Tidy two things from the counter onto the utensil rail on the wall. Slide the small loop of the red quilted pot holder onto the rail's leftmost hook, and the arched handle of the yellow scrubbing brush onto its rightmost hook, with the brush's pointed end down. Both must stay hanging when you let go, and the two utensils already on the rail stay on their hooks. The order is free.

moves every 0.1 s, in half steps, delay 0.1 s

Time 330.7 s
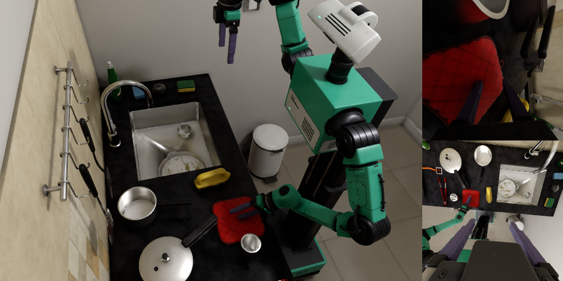C549 R518638458500600500476500597080e563609507 L538785404425566503434425502045e623710355

L559502515
L559502518
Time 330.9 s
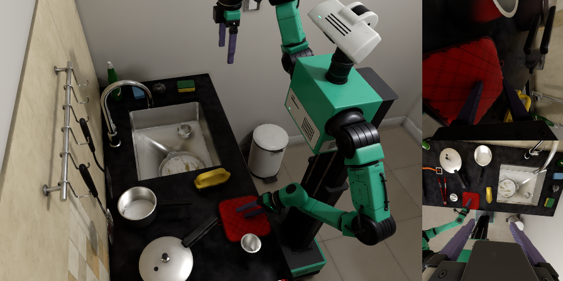C549 R518638458500600500476500597080e563609507 L544785406425566503434425502045e626709355

L559502515
L551502512
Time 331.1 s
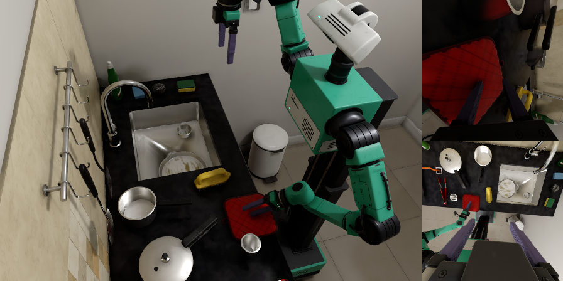C549 R518638458500600500476500597080e563609507 L550785408425566503434425502045e628708355

L537502509
L524502508
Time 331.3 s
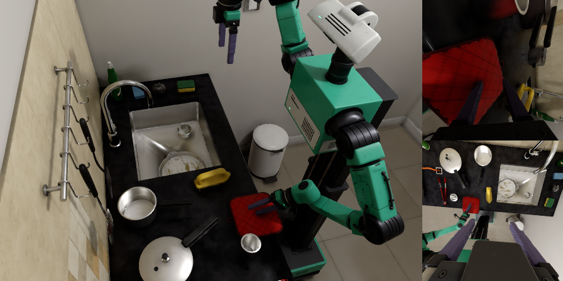C549 R518638458500600500476500597080e563609507 L554785409425566503434425502045e630707355

L513502505
L506502503
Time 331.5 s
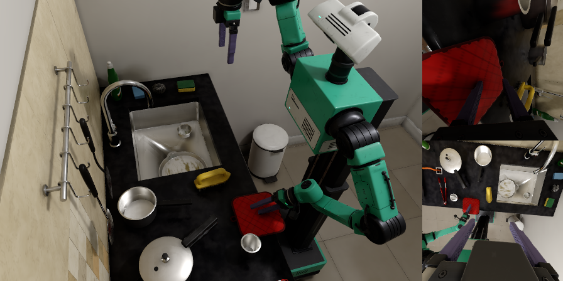C549 R518638458500600500476500597080e563609507 L555785409425566503434425502045e630707355

L504502502
hold
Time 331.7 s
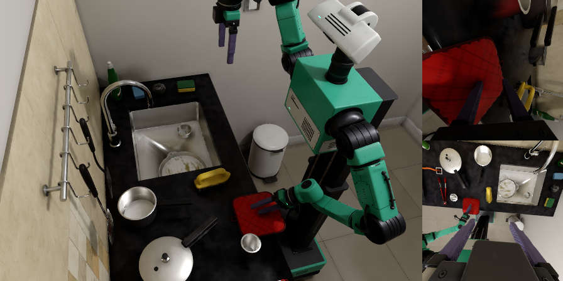C549 R518638458500600500476500597080e563609507 L556785409425566503434425502044e630707355

hold
L510486502500502500500
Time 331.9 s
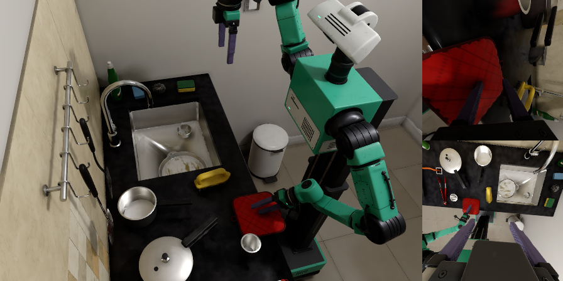C549 R518638458500600500476500597080e563609507 L556785409425566503434425502044e630707355

L521472505500504503500
L546476511501510510500
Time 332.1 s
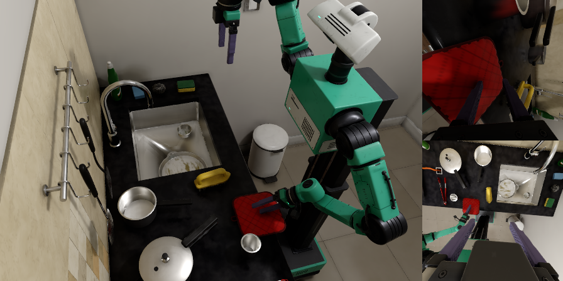C549 R518638458500600500476500597080e563609507 L558782410425566504434425503045e631705353

L572490517502516517500
L586498520502520520500
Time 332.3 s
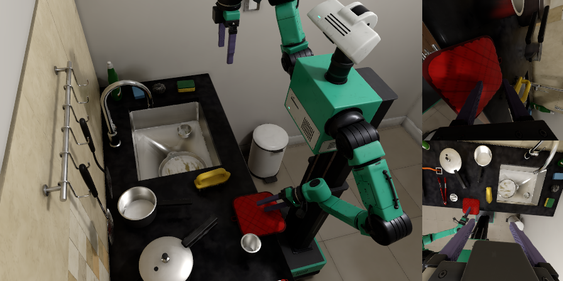C549 R518638458500600500476500597080e563609507 L565781411421561509439421506045e633702352

L589498520502522520500
L587500519502522520500
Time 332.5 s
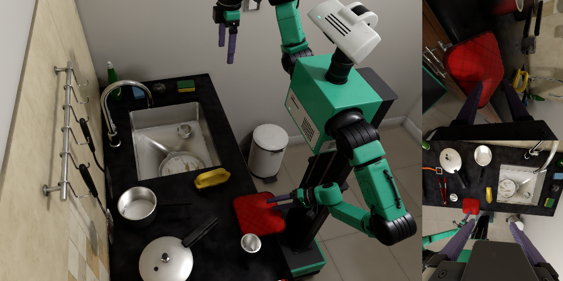C549 R518638458500600500476500597080e563609507 L575781413418555516446416510045e634700351

L577504520505518523500
L546518514507512527500
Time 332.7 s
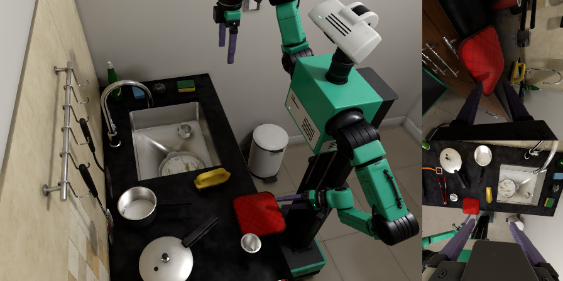C549 R518638458500600500476500597080e563609507 L584781415415547523454412512045e635701352

L515532507508506531500
L498538507511502534500
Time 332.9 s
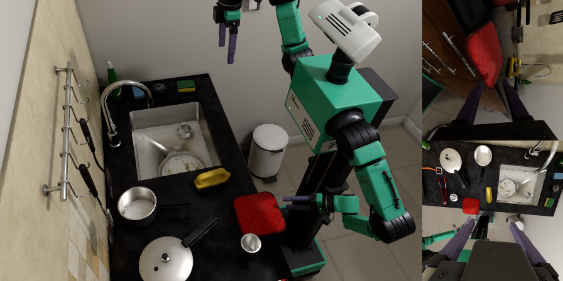C549 R518638458500600500476500597080e563609507 L586785416410536526466407511045e634707357

L494538506511500534500
L483534502509500530500
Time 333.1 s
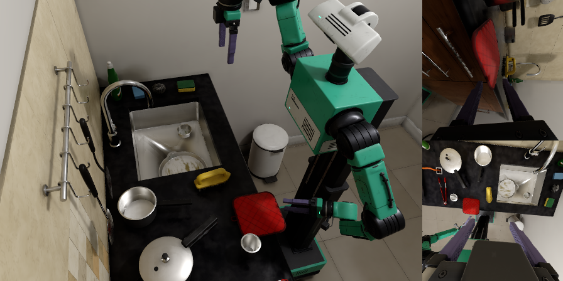C549 R518638458500600500476500597080e563609507 L585789417406522528479402506045e633714364

L470526498508500526500
L456514495505500520500
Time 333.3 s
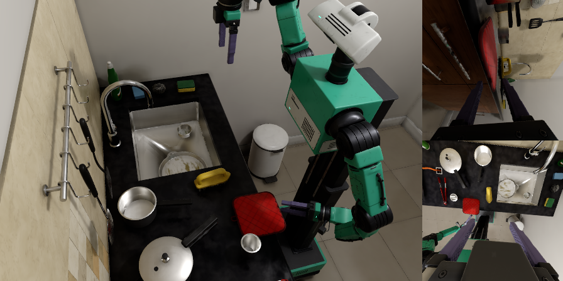C549 R518638458500600500476500597080e563609507 L582792417405510529490401503045e630720372

L448508495503500514500
L455504493501498510500
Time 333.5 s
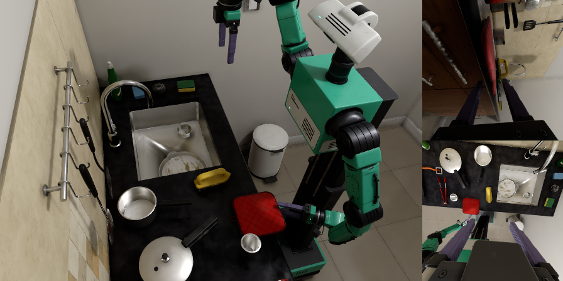C549 R518638458500600500476500597080e563609507 L576792416404504529496400501045e626722375

L466502494501498507500
L483502497
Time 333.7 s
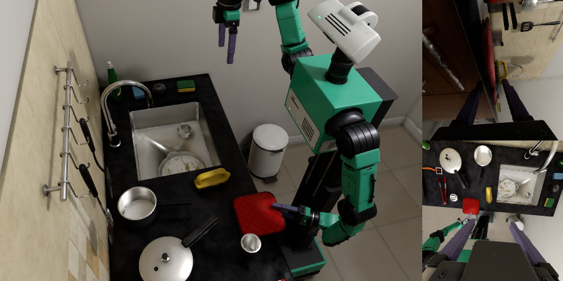C549 R518638458500600500476500597080e563609507 L572793415404501528499400500045e624724377

hold
L503500500500500500500
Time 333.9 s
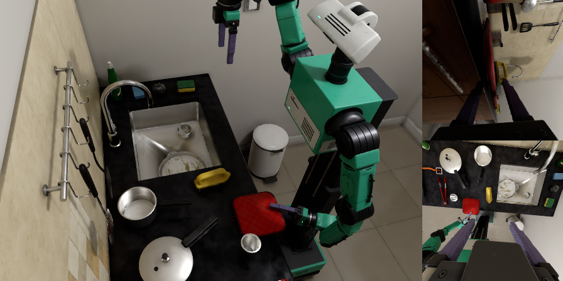C549 R518638458500600500476500597080e563609507 L571793415404501528499400500045e623724377

L503498500500500500460
L500498500500500500460
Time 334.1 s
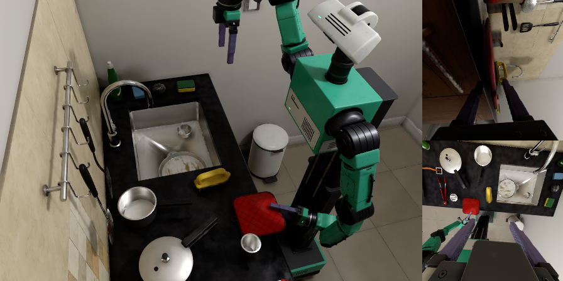C549 R518638458500600500476500597080e563609507 L571793415404500528500400500045e623724377

L500500500500500500460
L501500501500500500482
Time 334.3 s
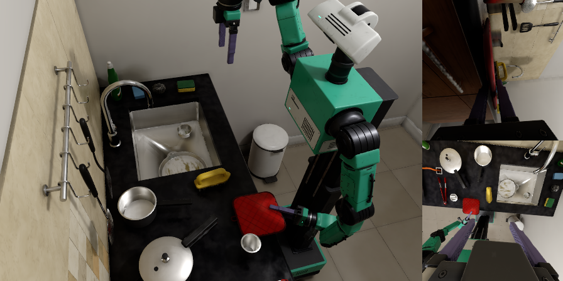C549 R518638458500600500476500597080e563609507 L571793415404500528500400500009e623724377

hold
hold
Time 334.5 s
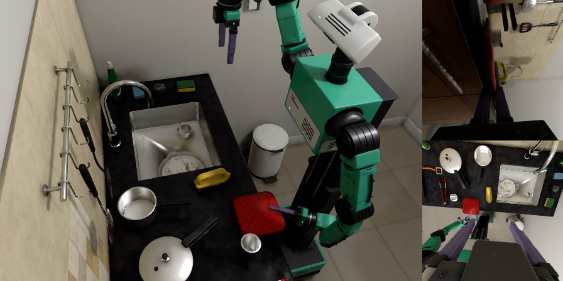C549 R518638458500600500476500597080e563609507 L571793415404500528500400500008e623724378

hold
hold
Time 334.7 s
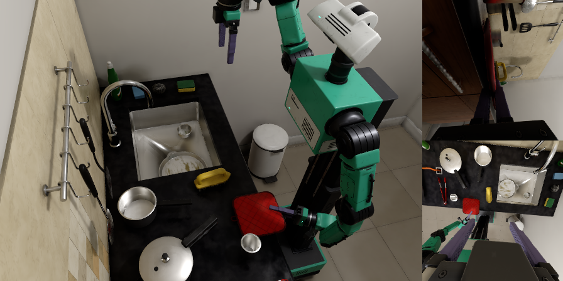C549 R518638458500600500476500597080e563609507 L571793415404500528500400500008e623724378

hold
hold
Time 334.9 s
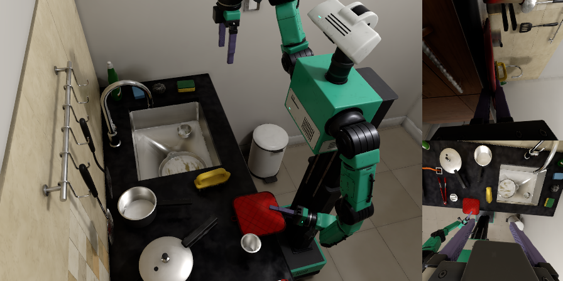C549 R518638458500600500476500597080e563609507 L571793415404500528500400500008e623724378

L503502500
hold
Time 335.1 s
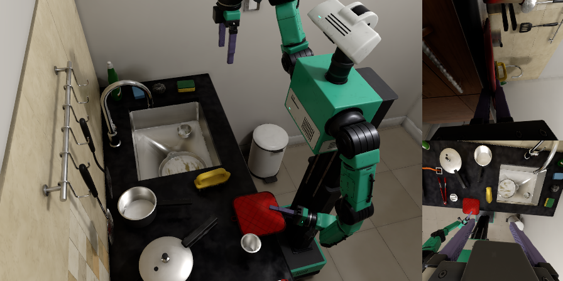C549 R518638458500600500476500597080e563609507 L571793415404500528500400500008e623724378

L501502501499500499500
hold
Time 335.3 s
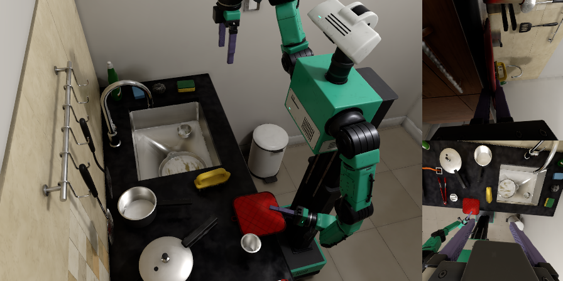C549 R518638458500600500476500597080e563609507 L571793415404500528500400500008e623724378

hold
L500480500
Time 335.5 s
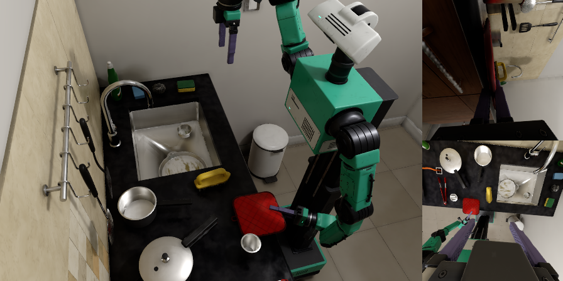C549 R518638458500600500476500597080e563609507 L571793415404500528500400500008e623724378

L500456500
L494436497500504503500
